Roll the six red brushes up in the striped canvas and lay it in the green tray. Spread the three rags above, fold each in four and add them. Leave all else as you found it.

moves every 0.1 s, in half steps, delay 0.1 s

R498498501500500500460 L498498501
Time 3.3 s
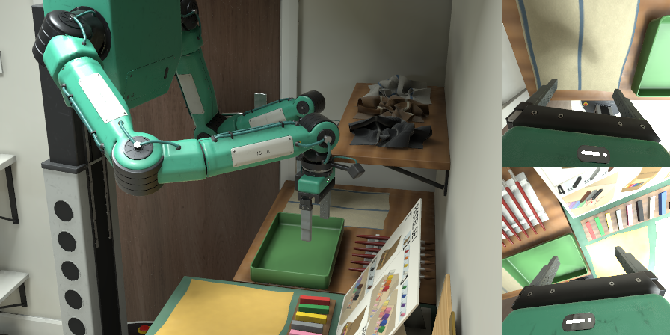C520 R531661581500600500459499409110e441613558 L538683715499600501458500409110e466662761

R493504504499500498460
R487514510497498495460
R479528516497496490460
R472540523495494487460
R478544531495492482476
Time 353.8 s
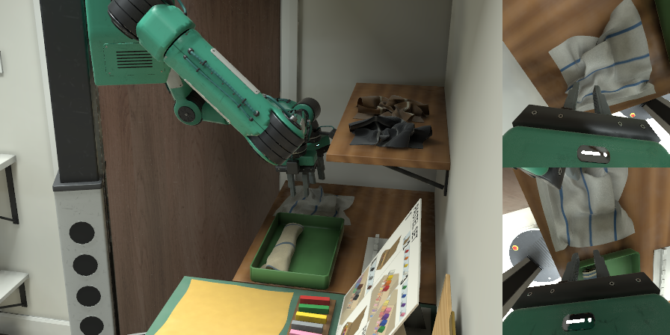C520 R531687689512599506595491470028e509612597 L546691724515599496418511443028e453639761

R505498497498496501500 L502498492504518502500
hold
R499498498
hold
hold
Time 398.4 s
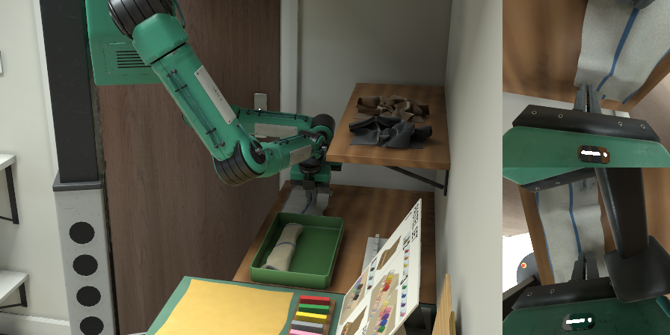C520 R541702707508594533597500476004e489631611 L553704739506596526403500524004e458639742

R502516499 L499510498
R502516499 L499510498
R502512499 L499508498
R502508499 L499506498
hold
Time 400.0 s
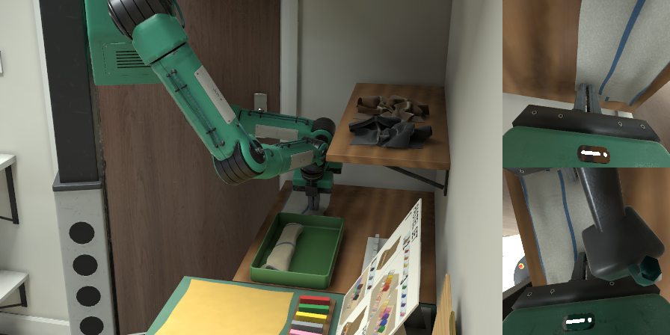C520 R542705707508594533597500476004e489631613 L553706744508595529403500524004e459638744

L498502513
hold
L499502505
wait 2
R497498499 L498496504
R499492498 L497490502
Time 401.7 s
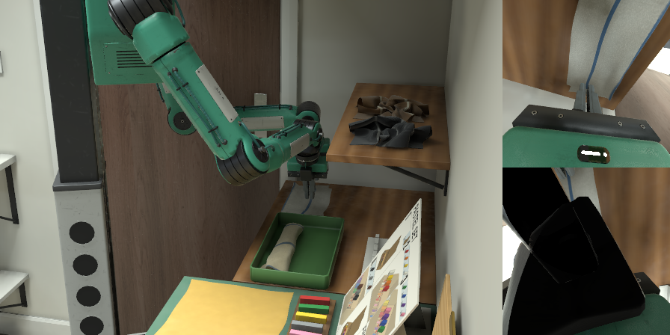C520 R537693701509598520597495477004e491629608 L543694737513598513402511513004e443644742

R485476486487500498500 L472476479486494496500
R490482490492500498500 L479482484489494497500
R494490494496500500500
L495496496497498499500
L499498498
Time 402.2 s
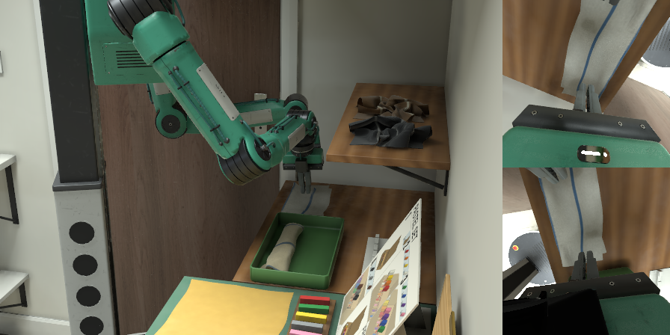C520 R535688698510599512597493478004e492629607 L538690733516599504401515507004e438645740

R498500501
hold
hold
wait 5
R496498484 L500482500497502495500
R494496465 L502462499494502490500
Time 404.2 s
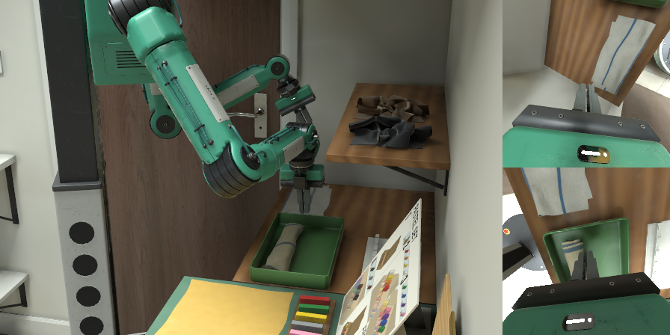C520 R531689660508600506597494475004e484622574 L542651733547587489413548508004e435645741

R492506422493500504500 L511418496498504485500e531494501
R492506422493500504500 L510418497498502485500e533494502
R493510431494500501500 L514420497498502485500e539494500
R493516444495500503500 L518424495499504487500e545490498
R496520465 L525432495499504489500
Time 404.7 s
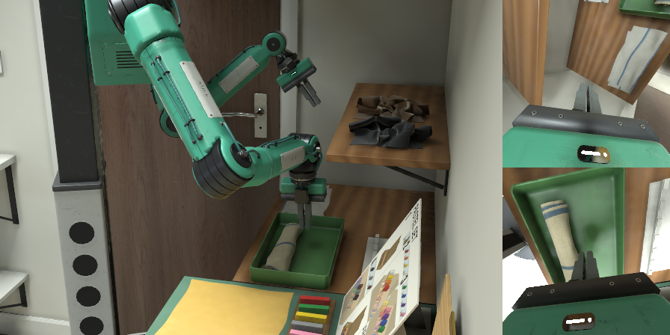C520 R530691641506600500597495476004e480617562 L547630731559580486421560510004e444643741

R497518483499500503500 L528442493499502494500
R497518495499500503500 L531448494500502496500
R498520497 L533448493501502495500
R497524499501500502500 L533448493501502495500e559478494
R498524501502500503500 L532448491501502495500e560476491
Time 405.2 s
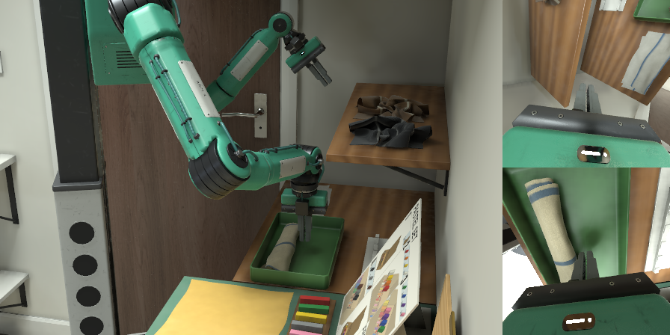C520 R530697637503600499597497476004e479618562 L555615729563576485424564512004e458639741

R498524501 L533448490e556474493
R499522503501500502500 L533448493500502496500e554472497
R497518502 L525458495500504496500e542478497
R497514502499500503500 L517470497
L508482498
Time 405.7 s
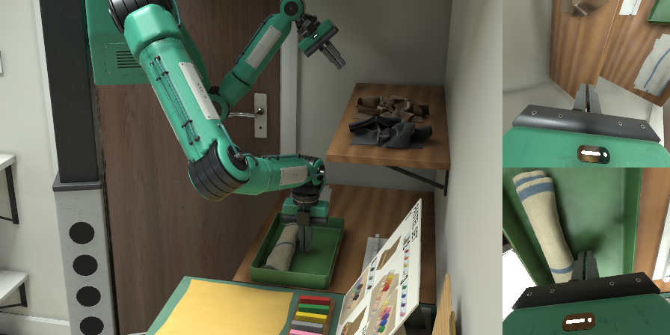C520 R529704637500600500597500476004e479619564 L564603727565574484427567514004e470633740

R498500501500500500500
hold
hold
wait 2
L498500504
R498498504 L496500505
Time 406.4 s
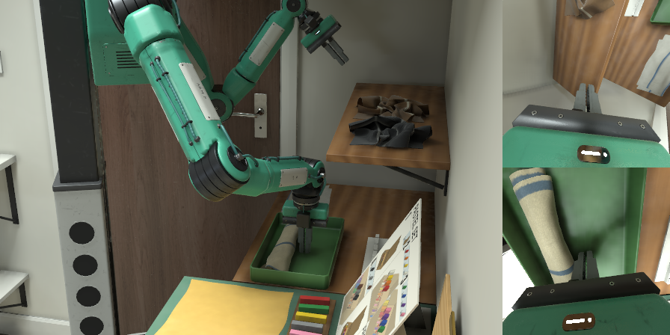C520 R529704637500600500597500476004e479620564 L565602727565574484427567514004e471633740

hold
hold
hold
R497498502
R492498502
R488498502
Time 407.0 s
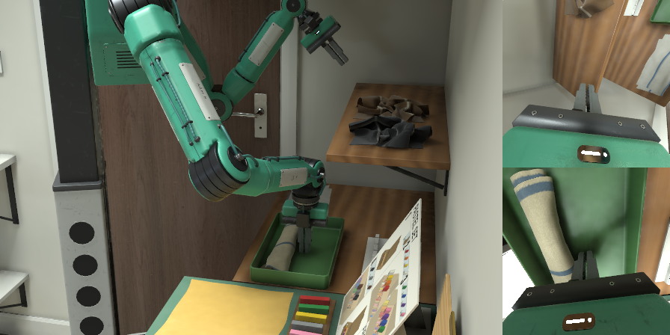C520 R529704637500600500597500476004e479620564 L565602727565574484427567514004e471633740

R484498504
R482498505
R484498504
R484498504
R484498504
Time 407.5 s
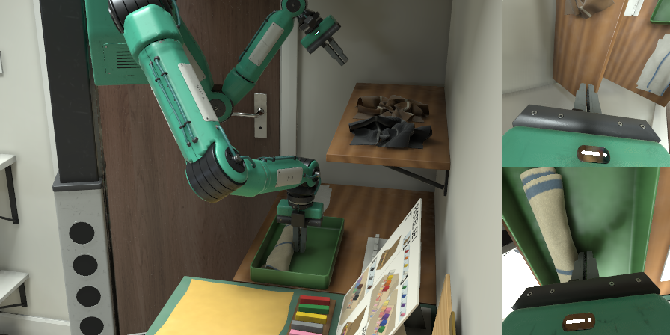C520 R526704638500600500597500476004e477620564 L565602727565574484427567514004e471633740

R484498504
R486498503
R486498503
R489498501
R494498501
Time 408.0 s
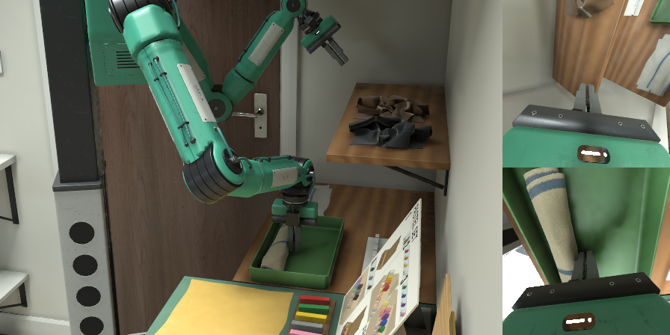C520 R522704639500600500597500476004e476620563 L565602727565574484427567514004e471633740

hold
hold
hold
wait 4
R502486503499502498500
R507472505500504496500
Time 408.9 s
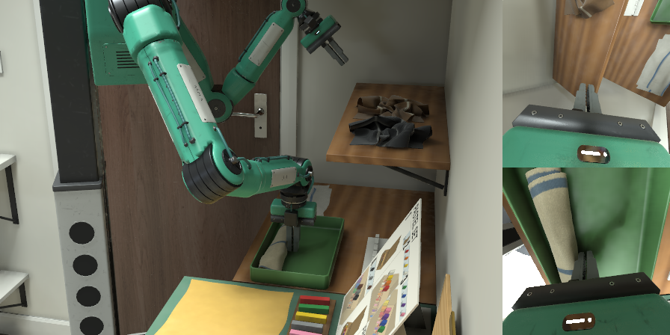C520 R522704639500600500597500476004e476620563 L565602727565574484427567514004e471633740

R511460512499508494500
R514454520499512494500
R512458530501518495500
R510466533506526494500
R508470539506528494500
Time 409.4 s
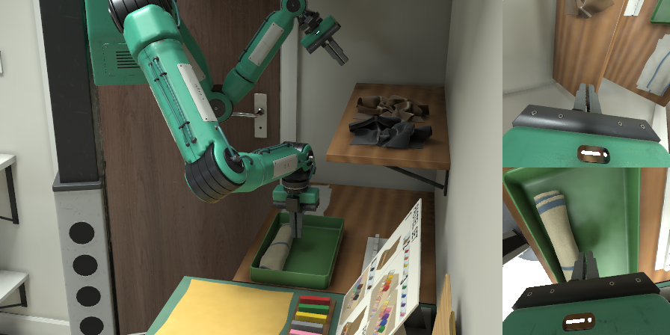C520 R525694644505600500593496464004e477621565 L565602727565574484427567514004e471633740

R508470542506528494500
R507470544506530494500
R506472543506528494500
R505478534504522495500
R503484526502516496500
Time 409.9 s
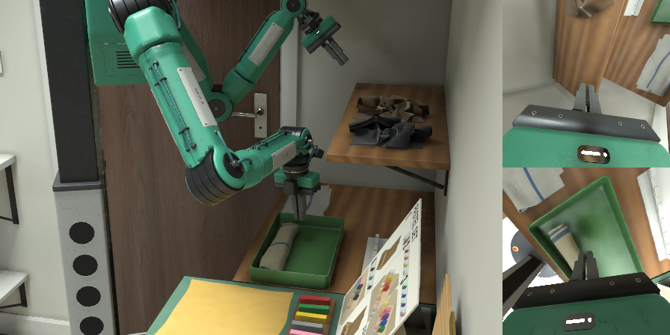C520 R528687654510599504581494441004e477625572 L565602727565574484427567514004e471633740

R501490513502510499500
hold
hold
R498498501
hold
Re518488495
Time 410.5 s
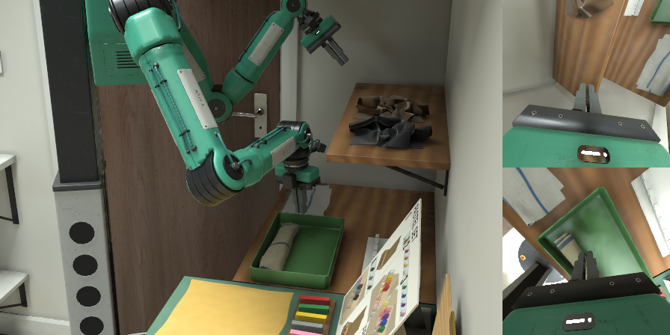C520 R528685657511599504577494437004e477626573 L565602727565574484427567514004e471633740

Re530478488
R500498500499500498540e534472487
R500498509501504497540e525484500
R501498522502512499540e513502515
R502500540503520498500
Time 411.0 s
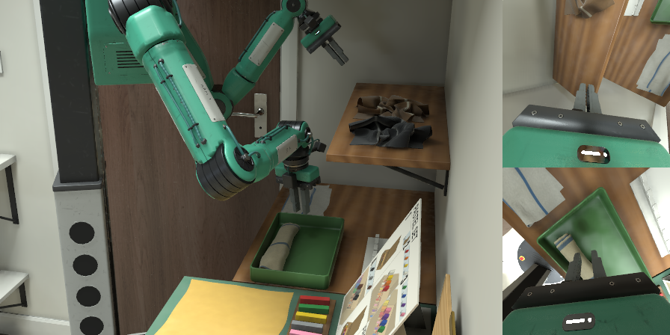C520 R529685658512599504576493435042e483623572 L565602727565574484427567514004e471633740

R507500556504528495500
R507500565504534495500
R508498567504536495500
R507498565506536494500
R507500565506536494500
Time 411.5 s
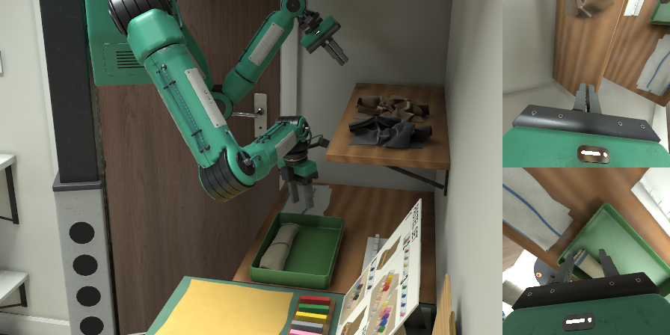C520 R531685673517598504554494416049e482630588 L565602727565574484427567514004e471633740

R507500565506536494500
R508498567506534494500
R507500565504534495500
R506500563504536495500 L498498501
R508502562506536494500
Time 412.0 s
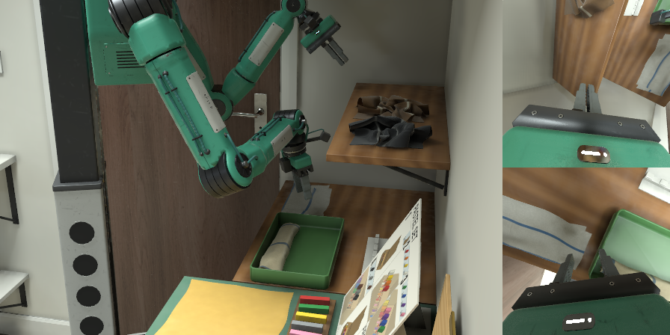C520 R533686690522598502524497403049e480636607 L565602727565574484427567514004e471633740

R510504561506534494500e499504570
R509514564504532495500e501500575
R510526570502532496500
R511536572502530499500
R514542573500528500500
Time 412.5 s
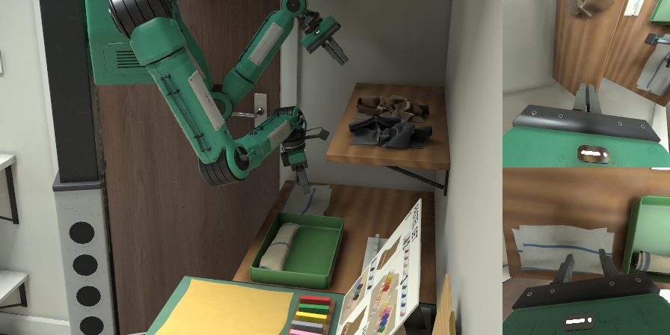C520 R536690708526597498493500400049e479636629 L565602727565574484427567514004e471633740

R512538562500524500500
R509528548500520500500
R503516526502512499500
R499506510
hold
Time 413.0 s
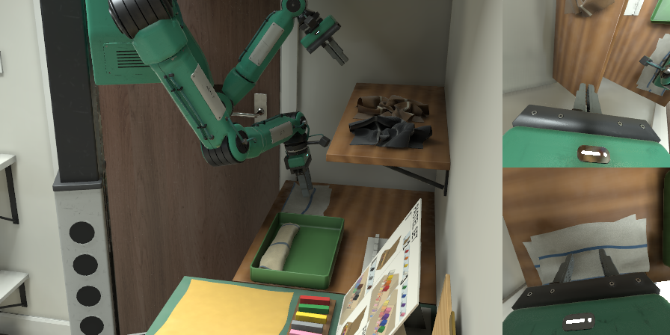C520 R539698721525597494476500403049e479633644 L565602728565574484427567514004e471633740

R499498498500500500500
hold
hold
hold
hold
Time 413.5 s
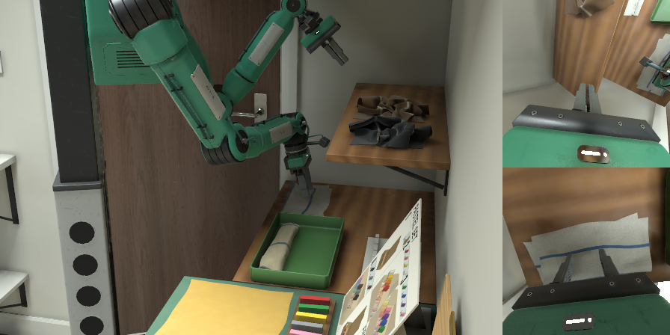C520 R539699721525597494476500403049e479633644 L565602728565574484427567514004e471633740

hold
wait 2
R498504497
R497510495
R496518493
R497522495
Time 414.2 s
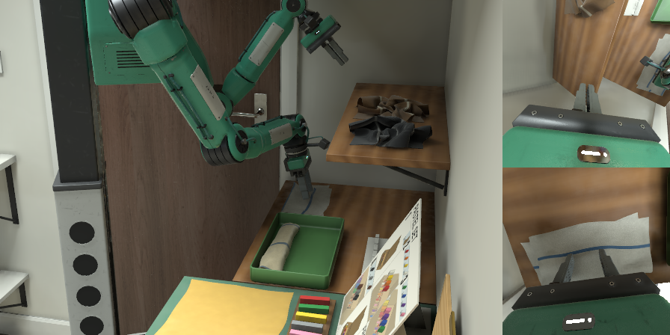C520 R539701720525597494476500403049e479633644 L565602727565574484427567514004e471633740

R497520495
R498514497
R499508498e512494500
R497508499e517492497
R499506498e517492497
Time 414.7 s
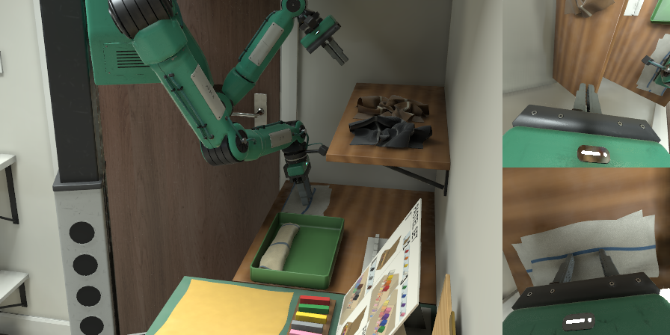C520 R539705720525597493476500403049e480632644 L565602728565574484427567514004e471633740

R499504498e515494498
hold
hold
hold
R499502498500500500497
hold
